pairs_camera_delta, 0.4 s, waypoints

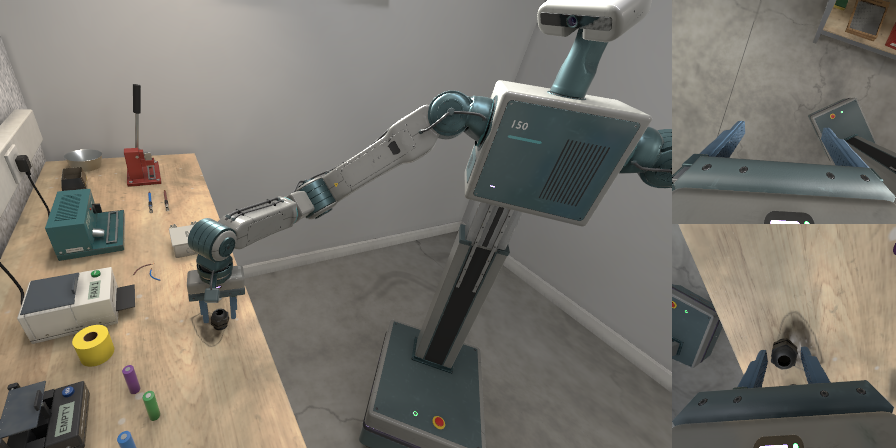R -264 205 759, -12 84 53, -94 7 -32, 47. L 746 217 536, -27 91 33, -67 -42 62, 110. Camera 644, 12 -84 -53

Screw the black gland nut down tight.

R: position x=+0 y=-1 z=+0 rotation rx=+6.8 ry=-47.0 rz=-30.2 | L: position x=+0 y=+0 z=+0
